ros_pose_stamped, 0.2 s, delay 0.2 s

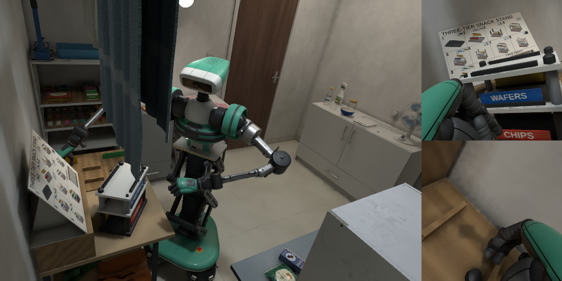R 447 -595 65, 0 0 -100, 90 -43 -1, 34, tips 15 22 124, 24 72 125, 6 71 125, -10 40 66, -21 39 60. L 413 66 186, 6 -65 -76, -67 53 -51, 0, tips 21 -44 80, 18 -47 124, 6 -44 74, -10 -40 66, -22 -38 60. Base. Camera 1298 556 1014, -83 -31 -47, -41 90 13
right_pose: {position: {x: 0.4468, y: -0.5953, z: 0.0652}, orientation: {x: -0.847, y: -0.532, z: 0.000, w: 0.003}}
right_gripper: {position: 0.0341}
right_thumb: {thumb_x: 0.0153, thumb_y: 0.0223, thumb_z: 0.1241}
right_index: {index_x: 0.0240, index_y: 0.0716, index_z: 0.1250}
right_middle: {middle_x: 0.0062, middle_y: 0.0712, middle_z: 0.1250}
right_ring: {ring_x: -0.0101, ring_y: 0.0403, ring_z: 0.0659}
right_little: {little_x: -0.0210, little_y: 0.0390, little_z: 0.0597}
left_pose: {position: {x: 0.4128, y: 0.0659, z: 0.1856}, orientation: {x: 0.348, y: -0.870, z: 0.335, w: 0.097}}
left_gripper: {position: 0.0000}
left_thumb: {thumb_x: 0.0210, thumb_y: -0.0441, thumb_z: 0.0802}
left_index: {index_x: 0.0176, index_y: -0.0474, index_z: 0.1244}
left_middle: {middle_x: 0.0062, middle_y: -0.0437, middle_z: 0.0743}
left_ring: {ring_x: -0.0103, ring_y: -0.0397, ring_z: 0.0658}
left_little: {little_x: -0.0221, little_y: -0.0384, little_z: 0.0601}
base: {forward: 0.0000, left: 0.0000, turn_left: 0.000}

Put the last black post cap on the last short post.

right_pose: {position: {x: 0.4473, y: -0.5974, z: 0.0643}, orientation: {x: -0.847, y: -0.531, z: 0.000, w: 0.000}}
right_gripper: {position: 0.0336}
right_thumb: {thumb_x: 0.0153, thumb_y: 0.0229, thumb_z: 0.1243}
right_index: {index_x: 0.0238, index_y: 0.0712, index_z: 0.1257}
right_middle: {middle_x: 0.0061, middle_y: 0.0715, middle_z: 0.1250}
right_ring: {ring_x: -0.0102, ring_y: 0.0404, ring_z: 0.0658}
right_little: {little_x: -0.0207, little_y: 0.0390, little_z: 0.0597}
left_pose: {position: {x: 0.4126, y: 0.0662, z: 0.1858}, orientation: {x: 0.348, y: -0.870, z: 0.335, w: 0.097}}
left_thumb: {thumb_x: 0.0215, thumb_y: -0.0448, thumb_z: 0.0808}
left_index: {index_x: 0.0176, index_y: -0.0476, index_z: 0.1248}
left_middle: {middle_x: 0.0058, middle_y: -0.0437, middle_z: 0.0748}
left_ring: {ring_x: -0.0103, ring_y: -0.0398, ring_z: 0.0665}
left_little: {little_x: -0.0220, little_y: -0.0385, little_z: 0.0600}
base: {forward: 0.0001, left: 0.0000, turn_left: 0.000}
